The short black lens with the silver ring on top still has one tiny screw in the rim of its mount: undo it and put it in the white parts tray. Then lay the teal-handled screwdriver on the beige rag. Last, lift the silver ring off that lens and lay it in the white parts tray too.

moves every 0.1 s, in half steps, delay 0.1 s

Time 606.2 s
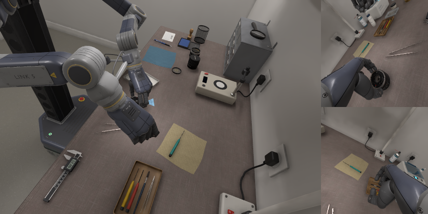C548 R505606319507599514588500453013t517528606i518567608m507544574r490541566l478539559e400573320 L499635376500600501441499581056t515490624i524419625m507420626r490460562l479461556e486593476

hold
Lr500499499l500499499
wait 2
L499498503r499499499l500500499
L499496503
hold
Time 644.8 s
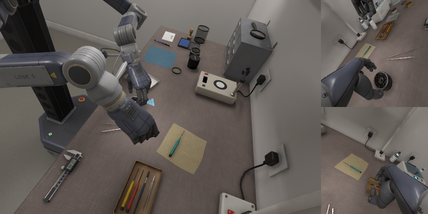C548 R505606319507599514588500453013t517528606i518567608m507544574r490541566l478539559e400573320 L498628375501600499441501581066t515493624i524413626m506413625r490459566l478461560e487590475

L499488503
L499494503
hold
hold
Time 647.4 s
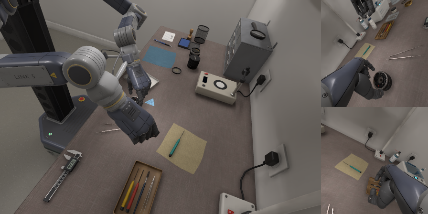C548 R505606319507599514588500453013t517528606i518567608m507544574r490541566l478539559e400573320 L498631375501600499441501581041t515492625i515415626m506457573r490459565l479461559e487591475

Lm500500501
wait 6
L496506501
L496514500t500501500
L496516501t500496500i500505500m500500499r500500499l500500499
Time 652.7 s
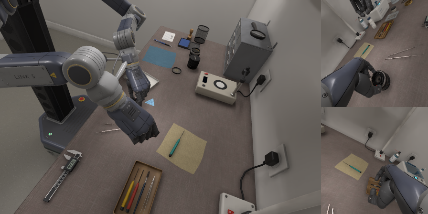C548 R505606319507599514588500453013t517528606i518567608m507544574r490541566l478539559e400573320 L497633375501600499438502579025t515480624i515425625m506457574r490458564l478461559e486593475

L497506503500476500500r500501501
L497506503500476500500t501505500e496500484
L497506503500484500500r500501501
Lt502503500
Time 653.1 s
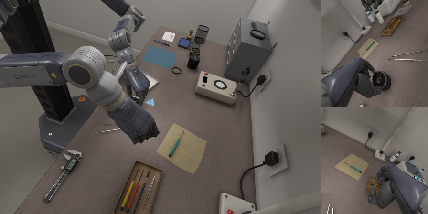C548 R504606319507599514588500453013t517528606i518567608m507544574r490541566l478539559e400573320 L498633375501600499427502568028t514483624i515424625m506457574r490460566l478461559e485593472

Lt502501500i500501500
Lt502494500i501505500m500500498r500500499l501500499
Lm500500497r500500497l501500497
Lt501494499m500500497
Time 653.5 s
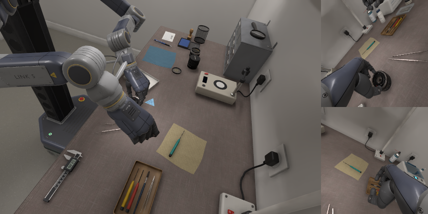C548 R504606319507599514588500453013t517528606i518567608m507544574r490541566l478539559e400573320 L497633375501600499427502568024t515481624i516427625m506457573r490460565l479461558e485593472

Lt501497500i500501500m500500497r500500497l500500498
Lt500499500m500500497r500499498l500499498
Lt501500500i499500500l500500499
L497502503t500501500m500499500r500499500l500500501
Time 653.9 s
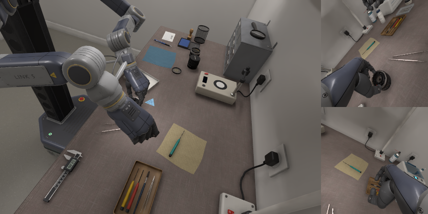C548 R504606319507599514588500453013t517528606i518567608m507544574r490541566l478539559e400573320 L497633375501600499427502568023t515480624i515426625m506457569r490459562l479460555e485593472

L497500503m500500502r500500501
L496496501
L494494502500502500500i501500500m500500502r500500501l501500501
L496494501500512500500t500504500i501497500r500500502
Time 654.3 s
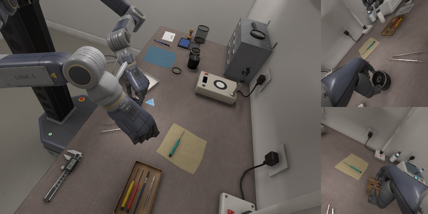C548 R505606319507599514588500453013t517528606i518567608m507544574r490541566l478539559e400573320 L497633375501600499427502568024t515480624i515426625m506457571r490459563l479460557e485593472

L499496503500520500500t500510500i500491500m500500502r500500502l500500502
L499498503500524500500t500513500i500487500m500500503r500500502
L499500503499524498500t500510500r500500502
Lt500506500l500500501
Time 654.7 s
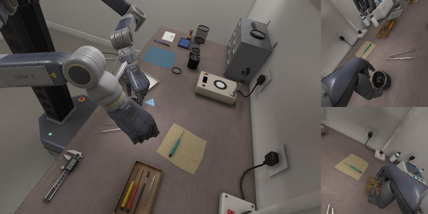C548 R505606319507599514588500453013t517528606i518567608m507544574r490541566l478539559e400573320 L497632375502600499440502580042t515492624i515414626m506457574r490459565l478460559e486593475

L499498503498504501500i500498500
Ll501501501
L499498503500500500500
hold
hold
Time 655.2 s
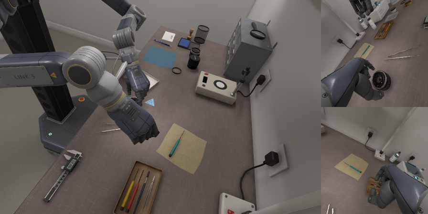C548 R505606319507599514588500453013t517528606i518567608m507544574r490541566l478539559e400573320 L497632375501600499441502581046t515495624i515412626m506456574r490460566l479461560e486593475

hold
L498506501
L497512499
L496514501
L497514503
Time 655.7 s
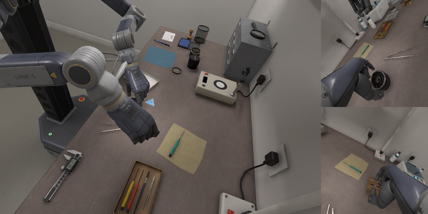C548 R505606319507599514588500453013t517528606i518567608m507544574r490541566l478539559e400573320 L497634374501600499441502581046t515495624i515412626m506456574r490460566l479461560e486594475

L499512503
L499508503
hold
L499498503
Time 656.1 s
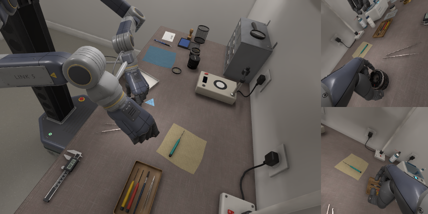C548 R505606319507599514588500453013t517528606i518567608m507544574r490541566l478539559e400573320 L496637374501600499441502581046t515495624i515412626m506456574r490460566l479461560e485595475

Le504492499
hold
hold
hold
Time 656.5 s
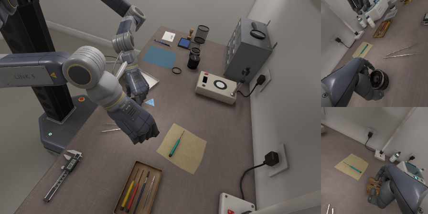C548 R505606319507599514588500453013t517528606i518567608m507544574r490541566l478539559e400573320 L497636374501600499441502581046t515495624i515412626m506456574r490460566l479461560e485594475

Lt500495500i500504500
hold
Lt500495500i500504500
Lt500495500i500504500
Lt500501500i499500500
Lt500498500i500502500m500500499r500500499l500500499
Lm500500498r500500498l500499498
Lt500497500m500500497r500500497
Li500503500l500500498
Lm500500498r500500498
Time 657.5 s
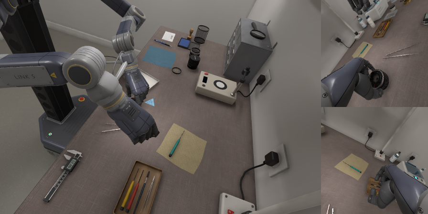C548 R505606319507599514588500453013t517528606i518567608m507544574r490541566l478539559e400573320 L497636374501600499441502581039t515490624i515416626m506456571r490460563l479461557e485594475

Lt500497500l500500499
hold
hold
L499496503
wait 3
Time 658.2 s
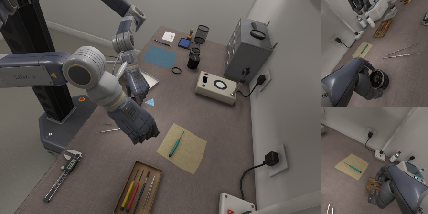C548 R505606319507599514588500453013t517528606i518567608m507544574r490541566l478539559e400573320 L497636374501600499441502581039t515490624i515416626m506456570r490460563l478460557e486594475

hold
L499496503
hold
L498496501
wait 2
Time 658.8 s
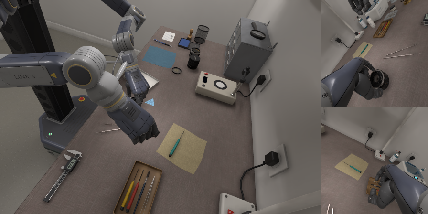C548 R505606319507599514588500453013t517528606i518567608m507544574r490541566l478539559e400573320 L497636374501600499441502581039t515490624i515417626m506456570r490460563l478460557e486594475

L499498503
hold
hold
hold
L499496503
hold
hold
hold
hold
hold
L499496503
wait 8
L499496503
hold
hold
hold
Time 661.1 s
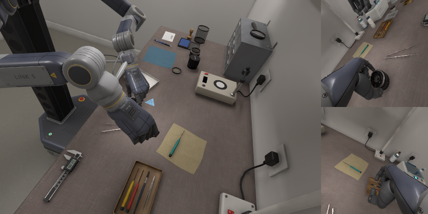C548 R505606319507599514588500453013t517528606i518567608m507544574r490541566l478539559e400573320 L497635374501600499441502581039t515490624i515417626m506456570r490460563l478460557e486593475

hold
hold
L499496503
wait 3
Li501503500
hold
Lt499497500
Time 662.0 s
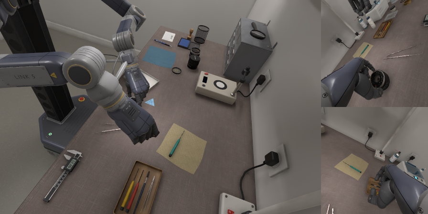C548 R505606319507599514588500453013t517528606i518567608m507544574r490541566l478539559e400573320 L497635374501600499441502581038t515490624i515417626m506456570r490460563l478460557e486593475

hold
Lt500497500
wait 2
L499496503
hold
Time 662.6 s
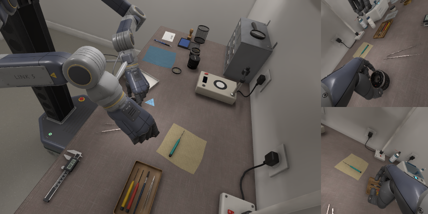C548 R505606319507599514588500453013t517528606i518567608m507544574r490541566l478539559e400573320 L497635374501600499441502581038t514490624i516417626m506456570r490460563l478460557e486593475

hold
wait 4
Lt501497500i499503500
hold
hold
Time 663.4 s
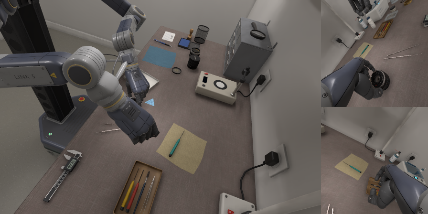C548 R505606319507599514588500453013t517528606i518567608m507544574r490541566l478539559e400573320 L497635374501600499441502581037t515489624i515417626m506456570r490460563l478460557e486593475

hold
hold
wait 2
L497496503
hold
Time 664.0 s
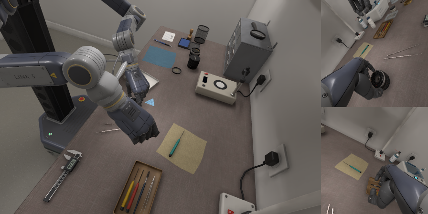C548 R505606319507599514588500453013t517528606i518567608m507544574r490541566l478539559e400573320 L497634374501600499441502581037t515489624i514418626m506456570r490460563l478460557e486593475

L499498503
Lt500497500i501503500
hold
hold
hold
